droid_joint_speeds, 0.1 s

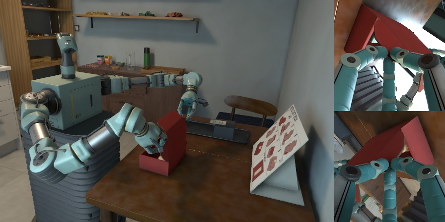R joints 72 35 -47 92 129 -100 -124, 554 -82 168, 9 71 -70, -86 -30 -41, 4, tips 0 -10 147, 10 5 147, -8 5 147. L joints 89 56 -77 87 -81 86 -23, 548 228 167, 11 -70 -70, 87 -27 41, 5, tips 0 10 147, 11 -6 147, -8 -5 147. Torso joints 198. Base. Camera 933 -850 620, -39 86 -34, 90 43 4

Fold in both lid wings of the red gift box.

[0.00, -0.10, -0.06, 0.16, -0.15, 0.10, 0.18, 0.98, 0.000, 0.000, 0.000, 0.000, 0.000, 0.000, -0.010, -0.001, -0.008, -0.02, -0.04, 0.02, 0.25, -0.06, -0.18, 0.31, 1.00, 0.000, 0.000, 0.000, 0.000, 0.000, 0.000, 0.000, 0.000, 0.000, 0.000, 0.000, 0.000, 0.00]
